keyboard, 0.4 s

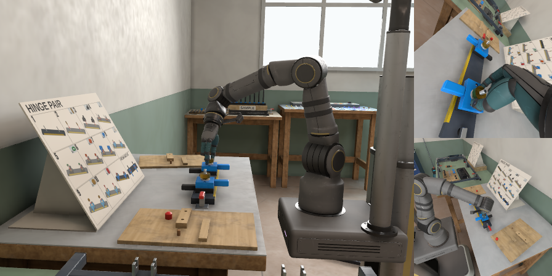R 13 267 1173, 0 100 0, -41 0 -91, 15, tips 13 20 104, 12 58 106, 6 37 62. Base. Camera 327, 0 17 99, 100 -2 0

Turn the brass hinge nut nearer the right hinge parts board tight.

> x15 thumb 5 37 -19 index 8 -38 -23 middle 0 0 -4
